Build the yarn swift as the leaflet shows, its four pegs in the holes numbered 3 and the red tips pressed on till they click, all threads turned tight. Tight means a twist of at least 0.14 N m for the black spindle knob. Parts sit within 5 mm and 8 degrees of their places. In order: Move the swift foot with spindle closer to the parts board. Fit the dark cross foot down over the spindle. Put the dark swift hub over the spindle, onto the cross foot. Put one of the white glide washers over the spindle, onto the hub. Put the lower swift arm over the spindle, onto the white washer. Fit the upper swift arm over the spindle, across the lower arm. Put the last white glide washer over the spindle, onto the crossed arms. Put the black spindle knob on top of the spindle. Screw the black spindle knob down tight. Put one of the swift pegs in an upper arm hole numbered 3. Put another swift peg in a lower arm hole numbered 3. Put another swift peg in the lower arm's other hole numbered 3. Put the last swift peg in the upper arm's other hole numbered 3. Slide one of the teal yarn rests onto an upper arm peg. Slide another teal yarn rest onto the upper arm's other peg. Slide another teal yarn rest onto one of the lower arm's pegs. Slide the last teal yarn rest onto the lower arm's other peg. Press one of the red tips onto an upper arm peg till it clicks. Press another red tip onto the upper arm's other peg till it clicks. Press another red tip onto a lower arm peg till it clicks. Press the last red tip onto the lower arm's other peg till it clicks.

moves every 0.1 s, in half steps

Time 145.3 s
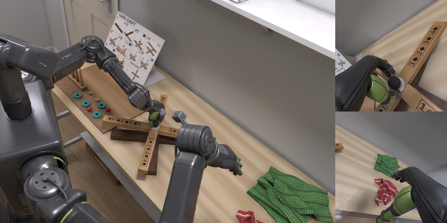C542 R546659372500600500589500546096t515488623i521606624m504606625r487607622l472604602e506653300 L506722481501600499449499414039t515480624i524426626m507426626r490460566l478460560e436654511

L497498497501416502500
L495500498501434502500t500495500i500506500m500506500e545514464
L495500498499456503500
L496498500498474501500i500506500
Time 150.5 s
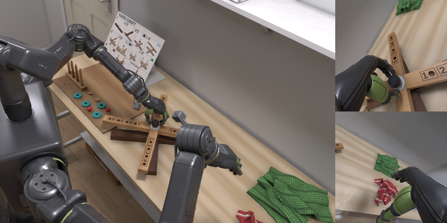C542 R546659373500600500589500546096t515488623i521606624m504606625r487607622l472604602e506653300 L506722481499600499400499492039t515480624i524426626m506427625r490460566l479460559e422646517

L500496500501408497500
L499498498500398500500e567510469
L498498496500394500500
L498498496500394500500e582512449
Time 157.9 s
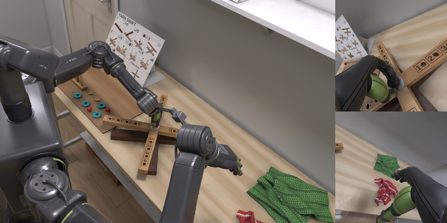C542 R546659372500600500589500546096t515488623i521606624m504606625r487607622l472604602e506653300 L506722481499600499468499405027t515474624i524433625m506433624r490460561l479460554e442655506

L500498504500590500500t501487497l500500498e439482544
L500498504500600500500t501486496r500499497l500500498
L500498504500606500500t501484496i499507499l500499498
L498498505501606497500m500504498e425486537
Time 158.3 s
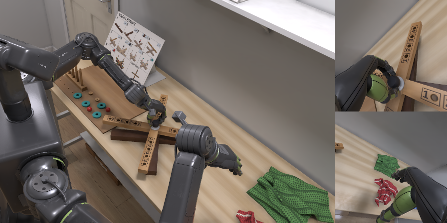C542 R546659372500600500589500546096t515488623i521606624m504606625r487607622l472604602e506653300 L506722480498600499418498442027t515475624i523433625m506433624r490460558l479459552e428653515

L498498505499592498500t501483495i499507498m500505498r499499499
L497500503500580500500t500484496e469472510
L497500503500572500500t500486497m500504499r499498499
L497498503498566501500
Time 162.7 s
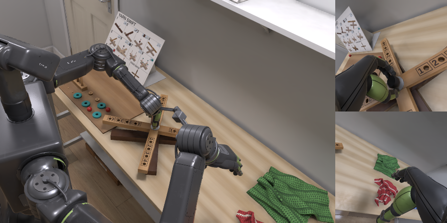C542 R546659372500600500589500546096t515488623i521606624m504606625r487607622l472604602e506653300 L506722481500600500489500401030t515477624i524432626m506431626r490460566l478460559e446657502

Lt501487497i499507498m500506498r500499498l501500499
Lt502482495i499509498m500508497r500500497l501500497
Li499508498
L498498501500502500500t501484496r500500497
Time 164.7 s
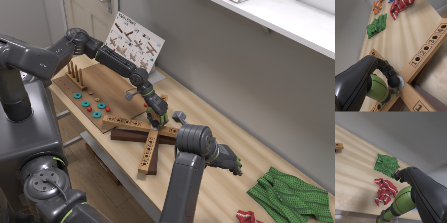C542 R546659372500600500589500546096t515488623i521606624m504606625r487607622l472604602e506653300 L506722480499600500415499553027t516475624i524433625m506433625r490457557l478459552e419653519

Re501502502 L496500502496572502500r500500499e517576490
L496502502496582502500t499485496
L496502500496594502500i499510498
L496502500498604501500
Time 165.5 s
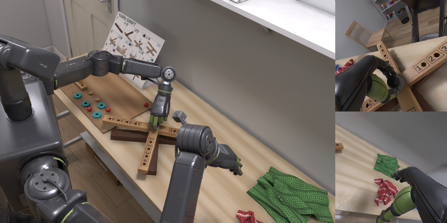C542 R546659373500600500589500546096t515488623i521606624m504606625r487607622l472604602e506653300 L506722481501600499530500596027t514474624i525433626m506432625r490457556l478459551e444665503

L493500499499544503500t501500500i500499500m500500501
L493500499501516502500t500502500i500497500m500498500
L493500499501486502500t500503500i500495500m500495500e493498508
L496500500501460502500t500503500i500495500
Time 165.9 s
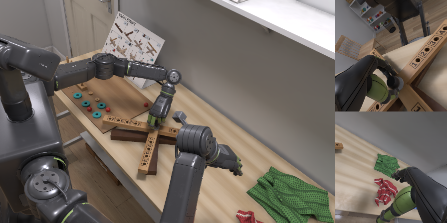C542 R546659372500600500589500546096t515488623i521606624m504606625r487607622l472604602e506653300 L506722481500600500542500591032t514478624i525431626m506430625r490457556l478459551e447665500

L498498501501438502500
L498498501500418500500i500497500r500501501l500501501e430500554
L496498502502402499500m500499500r500503503
L496496502502396499500r500502506l501502505
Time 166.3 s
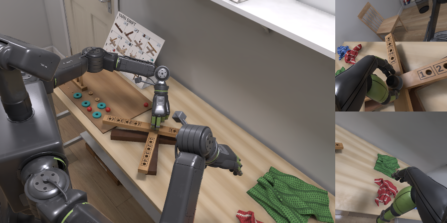C542 R546659372500600500589500546096t515488623i521606624m504606625r487607622l472604602e506653300 L506723481499600500496500600037t515479624i524427626m506427625r490458556l478459551e434665511

L498496501499396498500i499500500r500501504l501501504e419482544
L498496501499404498500r500500503l501502504e440462532
L500496500501420497500r500500502l501500504e461446520
Re501502502 L499496498501434497500t500501500r500500502e484434508
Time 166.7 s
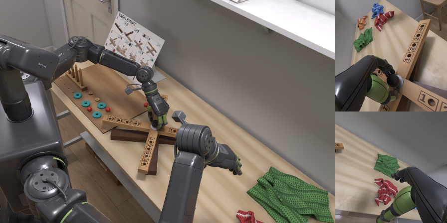C542 R545659373500600500589500546096t515488623i521606624m504606625r487607622l472604602e506653300 L506723481499600500426499567038t515479624i524426626m506427625r490460562l478461557e420658518

L500496500502440499500r500500502e496426500
L498498501500442500500r500500502l500500502
L498496501499442498500r500500502l500500501e503474497
L497496499499442498500r500500502
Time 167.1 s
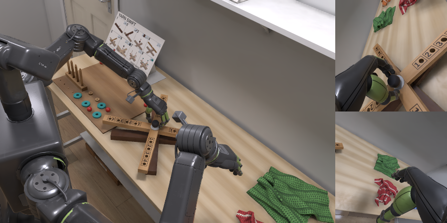C542 R546659372500600500589500546096t515488623i521606624m504606625r487607622l472604602e506653300 L506722481499600500404499530039t514480624i523426626m506427625r490460565l479461559e420646518

L498496501500440500500
L500496500500432500500
L502496499501422497500
L499498498501412497500e544508482
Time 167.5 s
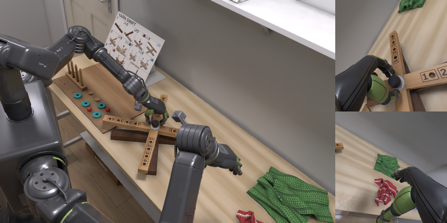C542 R546659373500600500589500546096t515488623i521606624m504606625r487607622l472604602e506653300 L506722481499600499402499480039t514480624i523426626m506427625r490460566l479461560e423648517

L499498498499402498500
L499496498500394500500
L498498496501390502500e587514446
L497500497501402502500
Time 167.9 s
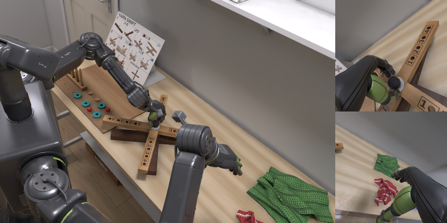C542 R546659373500600500589500546096t515488623i521606624m504606625r487607622l472604602e506653300 L506722481500600499442499418039t514480624i523426626m506427625r490460566l479461560e437651509

L495500498501416502500e561512452
L495500498501436502500t501496500i500505500m500505500
L496498500501458502500
L496498500500476500500i500506500
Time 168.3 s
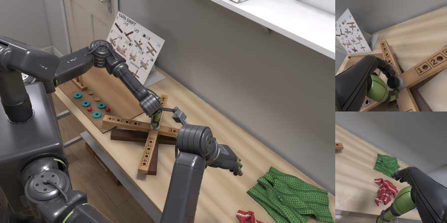C542 R546659372500600500589500546096t515488623i521606624m504606625r487607622l472604602e506654300 L506722481500600500488500401033t515478624i523430626m506430625r490460566l479461560e447653502

Lt500497500m500503500
Lt500495499i500503499m500503499
Lt501481495i499510497m500509497r500500498l500500498
Lt503470489i498516495m499514494r500500497l501500497
L498500501498508501500t503472490
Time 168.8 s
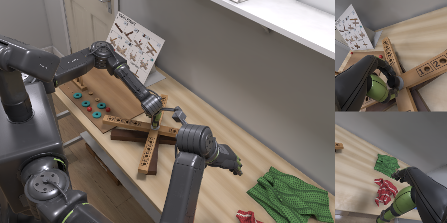C542 R546659372500600500589500546096t515488623i521606624m504606625r487607622l472604602e506654300 L506722481500600500492500400026t515474623i524432625m506433625r490460564l479461558e447653501

L498498501498524501500t503473492m499514495r500500497l501499497
L497498503500544500500t503478493i498513496m500511496r500500497
L499498503500564500500t501486497i499510498m501507498l500500498e465486529
L499498503500582500500t501488497i499507498m501505498r500500497l500500498
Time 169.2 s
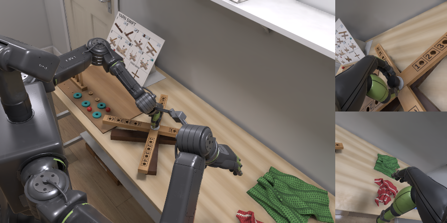C542 R546659372500600500589500546096t515488623i521606624m504606625r487607622l472604602e506654300 L506722481499600499462499408026t516474624i523433625m506434625r490460561l479460555e442652506

L499500503499596498500t500490498i500506499m501504499l500500498e433484546
L497500503499602498500t500492498i500504499m500503499r500499497l500499498
L497500503500606500500l500499498
L497500503500598500500t500490498i499505499e438488529
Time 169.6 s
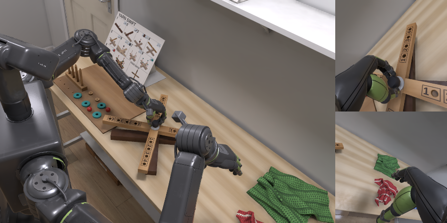C542 R546659372500600500589500546096t515488623i521606624m504606625r487607622l472604602e506653300 L506722480499600500409498458028t516476624i524433625m506433625r490459558l478459553e427649515

L497500503500586500500t500486497i499507499m500505499r500499499e457478518
L497502503498574501500t500483496i499509498m500506498l500499499e478472506
L497502503498568501500m500507498r500499499
L497502503498560501500t499485497r499499499
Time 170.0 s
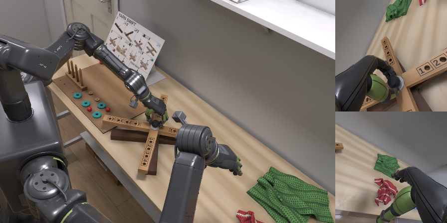C542 R546659372500600500589500546096t515488623i521606624m504606625r487607622l472604602e506654300 L506722480499600500401499516026t516475624i524433626m506434625r490458557l478458551e421644517

L497502503498554501500t499487497i499508498m500506498r499499499e497516503
L497502503498552501500t499489497i499507498m500505498e491544509
L496502502498556501500t499491498i499506499m500504499e497574508
L496502502498566501500t499492498i499505499m500503499r500499500e503586501
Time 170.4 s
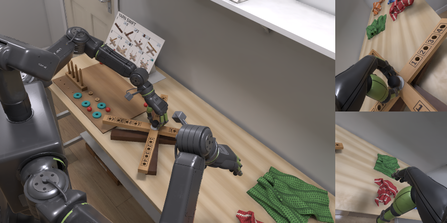C542 R546659372500600500589500546096t515488623i521606624m504606625r487607622l472604602e506653300 L506722480500600500416500554027t516475624i524433625m507434625r490458556l478458551e420652518

L496502502496572502500e515582491
L494504501496582502500
L494504501497596503500i499506498
L495502498497606503500t499491498i499508498m500505498
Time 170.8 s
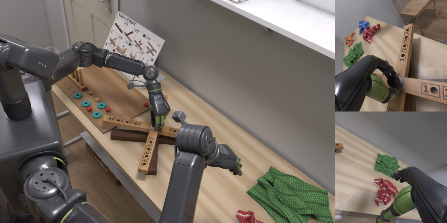C542 R546659372500600500589500546096t515488623i521606624m504606625r487607622l472604602e506653300 L506722481500600500462500592027t516474624i524432626m507432625r490457556l478458551e428664514

L493502499496608502500t499490498i499509498m500507498
L493502499498598501500t500486497i499510498m499508498e586502438
L493502499499582503500
L493500499499560503500t501493499i499504499m500503499
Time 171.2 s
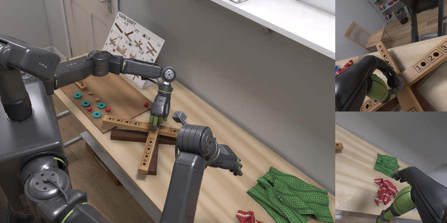C542 R546659372500600500589500546096t515488623i521606624m504606625r487607622l472604602e506653300 L506722481501600499531501595026t514475624i524433625m506433625r490457556l478458551e445666503

L493500499499542503500t501500500i500499500m501499500e536492463
L493502499501514502500t501502500i500496500m501497500
L496502500502484504500t501504500i500495500m500495500
L496500500501456502500t500503500
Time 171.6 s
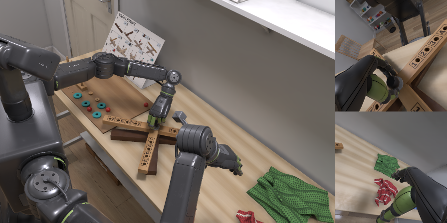C542 R546659372500600500589500546096t515488623i521606624m504606625r487607622l472604602e506653300 L506723481499600500542501591032t515478624i524430625m507431625r490457556l478458551e448665500

L496496500500434500500i500496500m500496500
L496496502500416500500t500501500i500498500r500500503l500500503e431500556
L498498501500402500500r500502506l501502505
L498496501500396500500r500501504l501503505e414488553
